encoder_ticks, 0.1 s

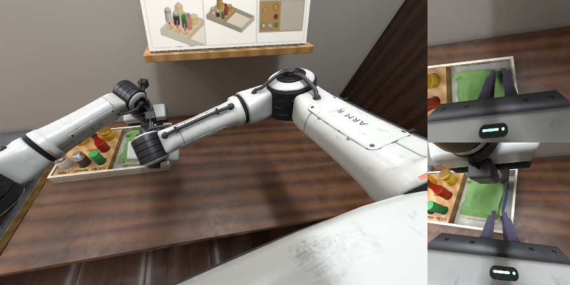R joints 86 7 -104 96 44 -73 116, 532 58 852, 61 10 -79, -17 -95 -25, 20. L joints 74 12 -77 66 -126 72 45, 662 41 853, 44 -9 -89, -17 -99 2, 20. Torso joints 337. Base. Head -19 49. Camera 144 -25 1303, 62 -21 -75, -32 -95 0
3021,2126,861,3141,2554,1215,3370,20,2890,2187,1167,2798,615,2862,2561,20,337,0,0,2048,1834,2602

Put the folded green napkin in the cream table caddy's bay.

3023,2127,863,3148,2554,1210,3373,20,2892,2189,1168,2804,616,2865,2563,20,337,0,0,2048,1835,2602
